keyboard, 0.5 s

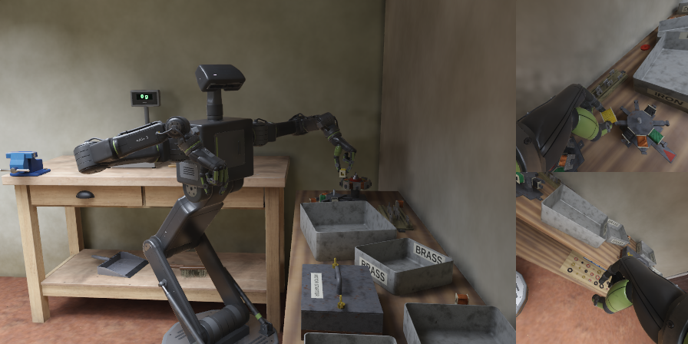R -138 347 1348, -1 100 1, 98 1 -20, 13, tips 15 27 124, 15 67 126, 7 43 74, -10 40 66, -21 39 60. L 342 384 1802, -12 96 -24, -89 0 46, 9, tips 17 -29 124, 15 -62 126, 6 -45 62, -10 -43 56, -22 -42 51. Base. Camera 562, 0 21 98, 100 2 0

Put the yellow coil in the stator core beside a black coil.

R> x1 L> d25 f75 w7 i2 e13 l2 x9
